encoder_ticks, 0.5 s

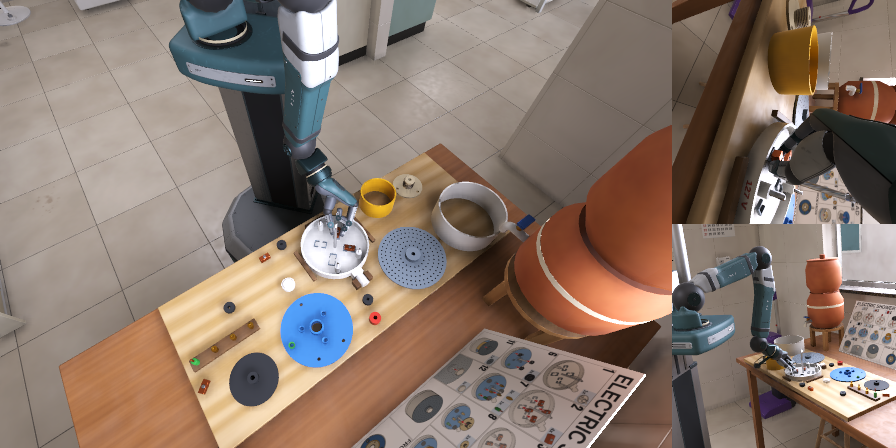R joints -54 65 129 -67 -58, 331 343 39, 67 6 -74, -12 99 -4, 1, tips 16 35 124, 17 57 126, 6 45 63. Torso joints 728. Base. Camera 732 419 748, -51 -10 -86, -23 97 2
1430,2789,3519,1290,1387,1,16,35,124,17,57,126,6,45,63,728,0,0,2048

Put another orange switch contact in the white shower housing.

1427,2789,3519,1292,1389,0,17,41,123,17,51,124,6,45,64,728,0,0,2048
